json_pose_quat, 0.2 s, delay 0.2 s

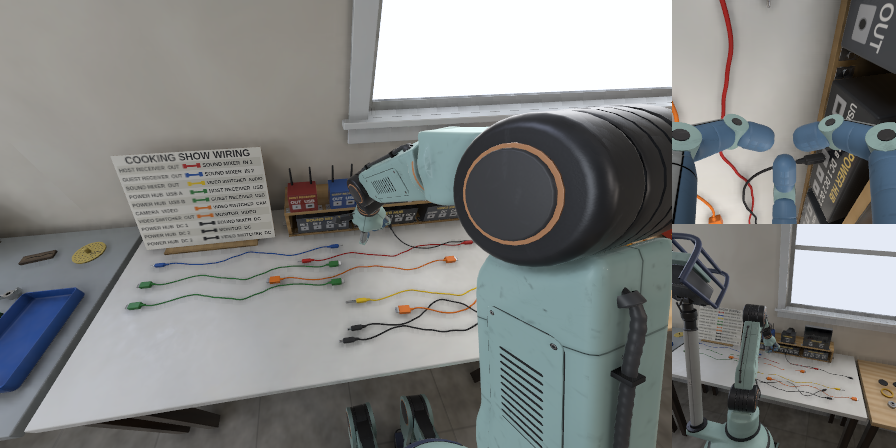R 534 27 73, 30 -17 -94, 81 -47 35, 17, tips 0 -17 132, 14 8 133, -15 9 133. Base. Head -8 45. Camera 61 199 596, 70 -10 -71, -14 -99 0
{"arm": {"position": [0.534, 0.027, 0.073], "rotation": [0.153, 0.852, 0.493, 0.090], "gripper": 0.017, "thumb": [0.000, -0.017, 0.132], "index": [0.014, 0.008, 0.133], "middle": [-0.015, 0.009, 0.133]}, "base": [0.000, 0.000, 0.000], "head": [-0.139, 0.786]}

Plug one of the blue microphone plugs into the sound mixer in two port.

{"arm": {"position": [0.536, 0.107, 0.070], "rotation": [0.172, 0.915, 0.359, 0.065], "gripper": 0.018}, "head": [-0.139, 0.788]}
